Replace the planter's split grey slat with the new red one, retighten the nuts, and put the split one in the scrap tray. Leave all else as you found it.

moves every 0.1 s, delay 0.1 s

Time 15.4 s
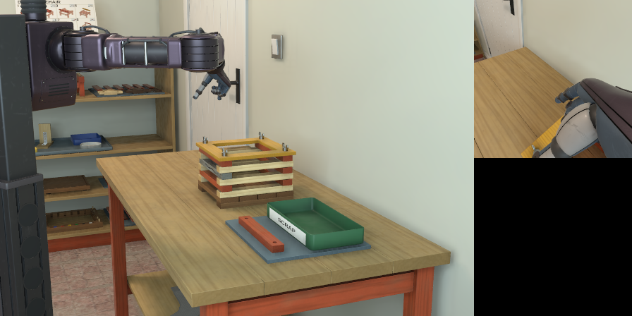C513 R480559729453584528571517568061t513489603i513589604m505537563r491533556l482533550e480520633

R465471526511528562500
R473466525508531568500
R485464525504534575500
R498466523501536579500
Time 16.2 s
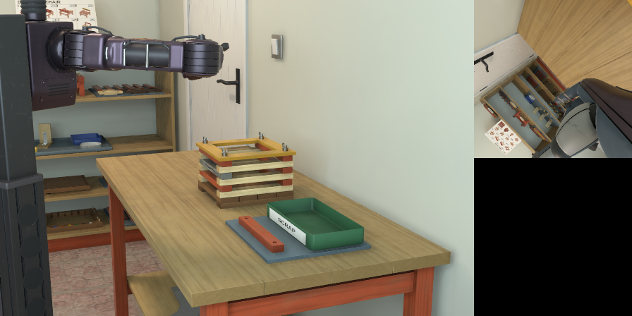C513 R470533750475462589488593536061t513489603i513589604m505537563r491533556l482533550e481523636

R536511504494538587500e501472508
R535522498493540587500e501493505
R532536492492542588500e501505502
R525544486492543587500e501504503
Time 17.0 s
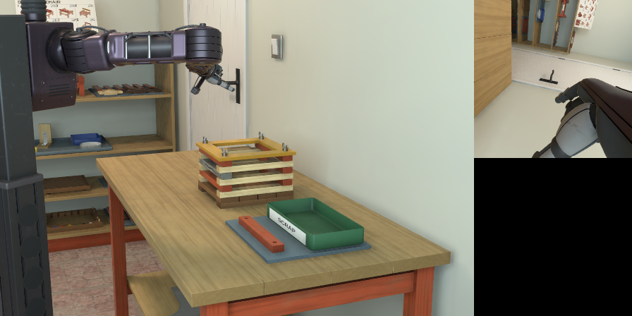C513 R494555744566560544458481589061t513489603i513589604m505537563r491533556l482533550e482517640

R490533477493537546500e500498504
R488527478493533539500e500498504
R487523480493529532500e500499503
R487517483493525525500e501498502
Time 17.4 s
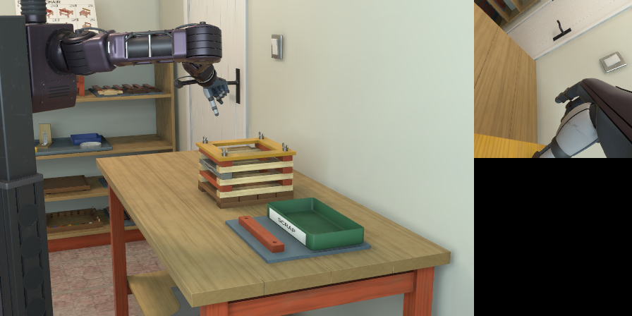C513 R489570734529595513519481596061t513489603i513589604m505537563r491533556l482533550e482516641

R489513486494520519500
R491509490495514513500
R494506494497509508500
hold
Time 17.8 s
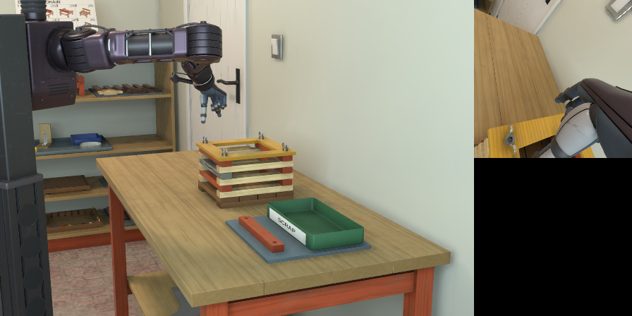C513 R484576728503600501549497587061t513489603i513589604m505537563r491533556l482533550e483516642

hold
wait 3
R498499501
hold
R498499501
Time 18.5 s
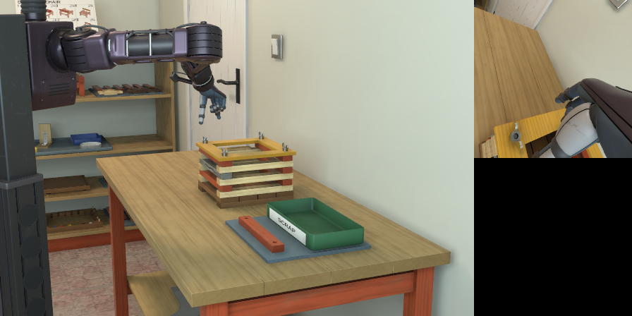C513 R483576728500600500552500585061t513489603i513589604m505537563r491533556l482533550e483516643

hold
hold
R498504501500501500500t500510501i500490501
R497509502500503500500t500512501i500489501
R495515503500504500500t500514501i500486501
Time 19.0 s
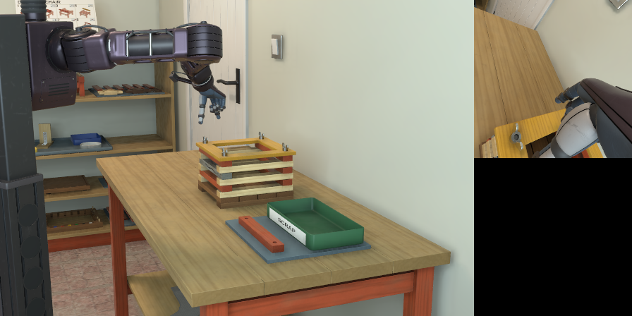C513 R483576728500600500552500585058t513491604i513587605m505537563r491533556l482533550e483516643

R495518503499505500500t500512500i500487500
R495517503499504500500t500512500i500487500
R496513502500504500500t500506500i500495500
R496507501t501519498i501482498m500500498r500501498l501500498
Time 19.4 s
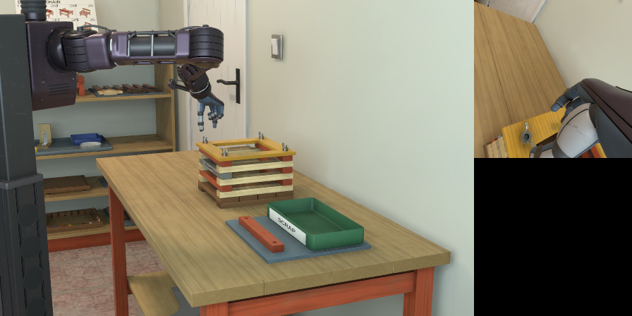C513 R482583729500600499557500582033t513507605i513569605m505537563r491533556l482533550e483518647

Rt500503500i500498500m500499500r500501500l501500500
Rt500499500i500499500m500500501
R499500501t499495501i499506501m500500501r500500501l500500501
hold
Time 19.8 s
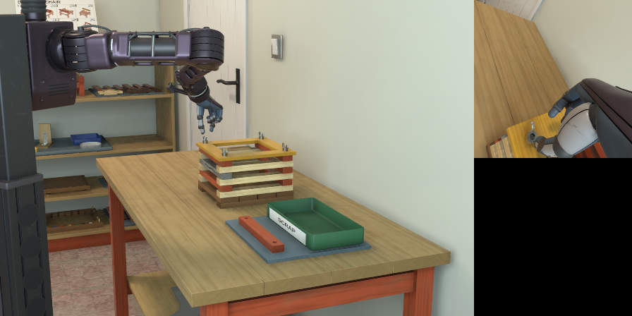C513 R481585729500600500559500581020t513516604i513562605m505536562r491534555l482533550e484519648

R500502500
R500505500
R499509500
R499511500
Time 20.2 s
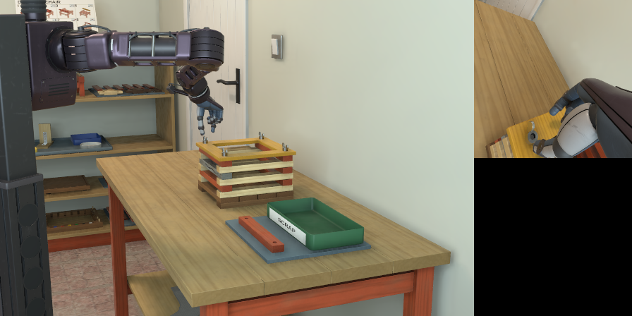C513 R481586729500600500559500581024t512514605i513564606m505537563r491534556l482533550e484519648

R498512500
R499511500
R500508500e501500503
R502504499
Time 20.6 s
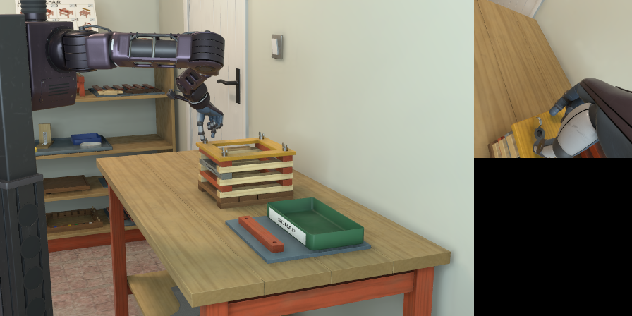C513 R481590729500600500559500581024t512514605i513564606m505537563r491534556l482533550e484521649

R503500499
R504499499
R504499499
R504500500
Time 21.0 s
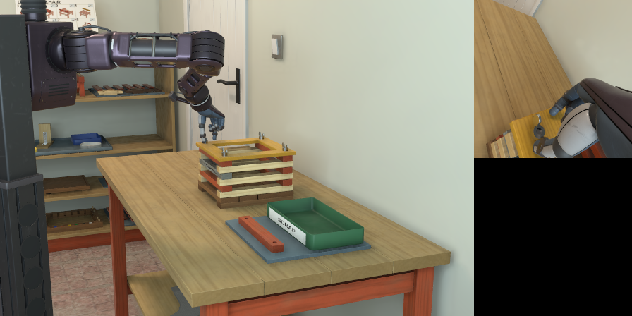C513 R483591729500600500559500581024t513513605i513564606m505537563r491534556l482533550e484521649

R504500500t499501499
R504500501t498502499
R504500501t497503499
R504499502t496504499
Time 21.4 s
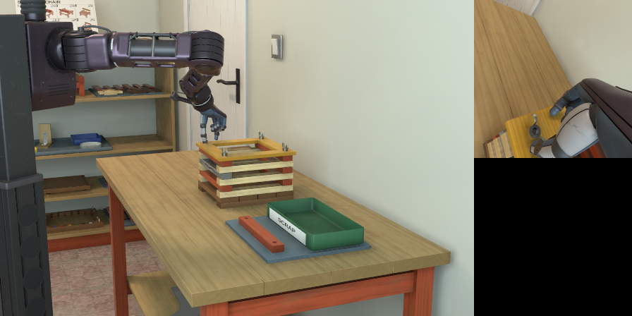C513 R484591729500600500559500581027t515511605i513564606m505537563r491534556l482533550e484521649

R503499502t495505499
R503499503t495506499
R503500503
R503500504t497506500
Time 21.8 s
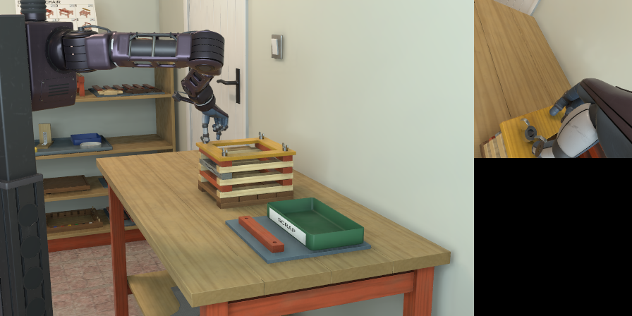C513 R485591729500600500559500581026t513512604i513564606m505537563r491534556l482533550e484521649

R502500504
R501499504t500505500
Rt501505500
hold
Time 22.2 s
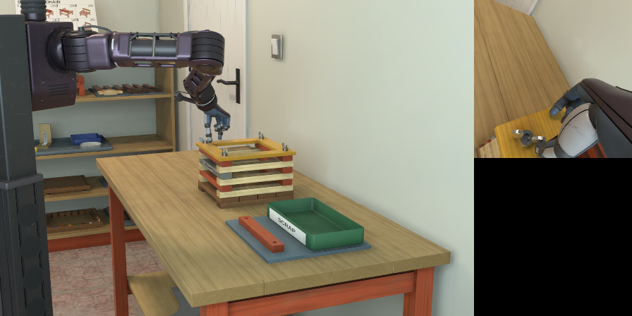C513 R487591730500600500559500581024t510514604i513564606m505537563r491534556l482533550e484521650

R500500501t502505500
hold
hold
Rt502503500
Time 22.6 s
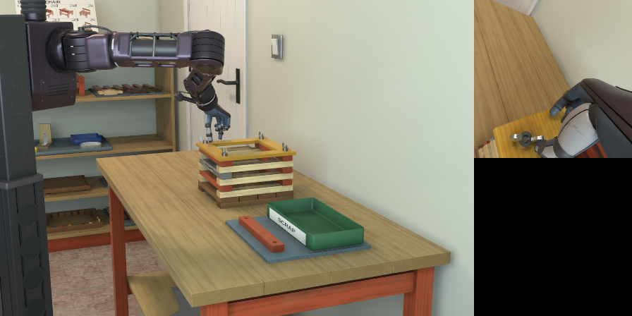C513 R487591731500600500559500581023t511515605i513564606m505537563r491534556l482533550e484520650

hold
Rt502503499
R500499502t502503499
R500499503
R500499506t502502500
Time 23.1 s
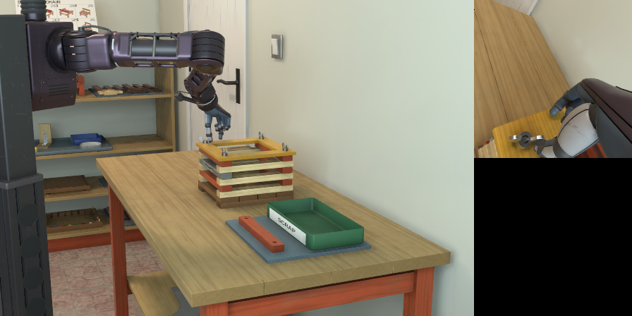C513 R487591731500600500559500581023t512515604i513564606m505537563r491534556l482533550e484520650

R500500507
R499499509
R498499510
R496499510500501500500
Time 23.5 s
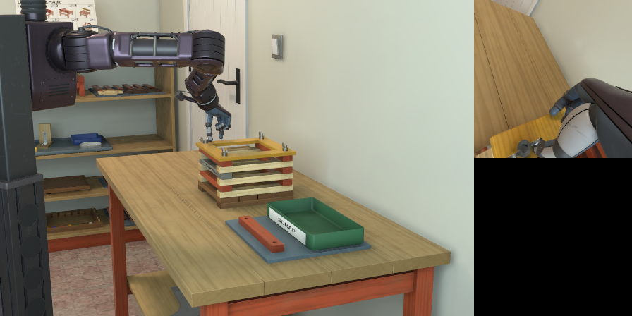C513 R487591733500600500558500581025t512513604i513564606m505537563r491534556l482533550e484520652

R494500509t503504500
R491500508
R489499506
R488499503
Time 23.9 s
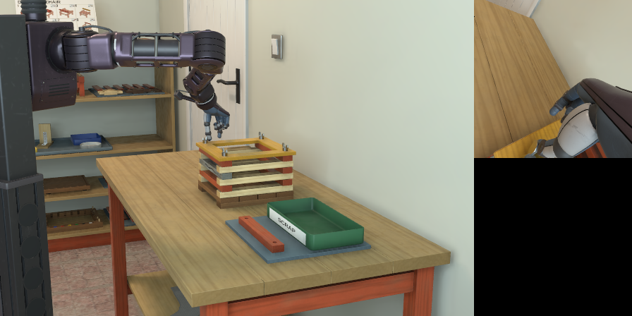C513 R486591736500600500559500581023t512515604i513564606m505537563r491534556l482533550e484521656

R487500501
R487500498t504500500
R488500496t504498500
R489500493t504496500
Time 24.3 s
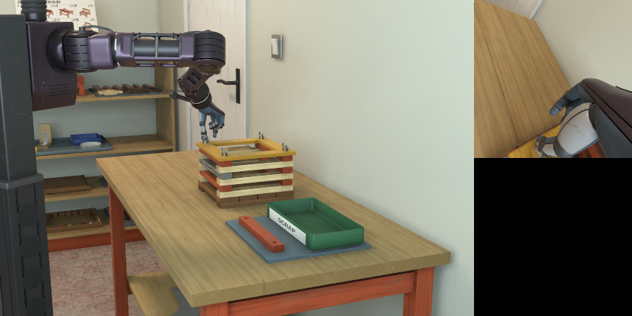C513 R482591737500600500559500581019t513519604i513564606m505537563r491534556l482533550e484521657

R491500491t503495500
R494500489t501494501e500498492
R497500489t500493501
R499500489t498493501
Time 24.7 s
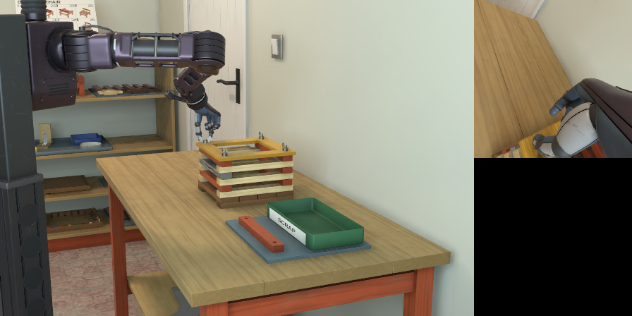C513 R479591734500600500559500581020t516518604i513564606m505537563r491534556l482533550e484521655

R501500489t497493500
R504500490t496494500
R506499492
R508499494t496497500
